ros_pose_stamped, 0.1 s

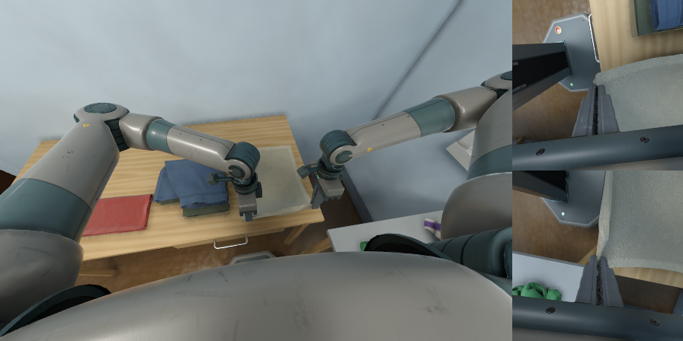R 319 -257 936, -21 1 -98, 98 -2 -21, 4. L 308 -15 945, -21 0 -98, 98 -2 -21, 3. Base. Head -9 57. Camera 124 -12 1524, 53 -8 -84, -15 -99 0
right_pose: {position: {x: 0.3186, y: -0.2571, z: 0.9361}, orientation: {x: -0.711, y: -0.696, z: 0.071, w: 0.075}}
right_gripper: {position: 0.0042}
left_pose: {position: {x: 0.3081, y: -0.0148, z: 0.9450}, orientation: {x: -0.711, y: -0.696, z: 0.072, w: 0.074}}
left_gripper: {position: 0.0034}
base: {forward: 0.0000, left: 0.0000, turn_left: 0.000}
head: {pan: -0.151, tilt: 1.001}

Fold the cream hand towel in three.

right_pose: {position: {x: 0.3258, y: -0.2581, z: 0.9351}, orientation: {x: -0.710, y: -0.696, z: 0.074, w: 0.079}}
right_gripper: {position: 0.0016}
left_pose: {position: {x: 0.3153, y: -0.0157, z: 0.9443}, orientation: {x: -0.711, y: -0.695, z: 0.075, w: 0.078}}
left_gripper: {position: 0.0058}
base: {forward: -0.0001, left: -0.0001, turn_left: 0.000}
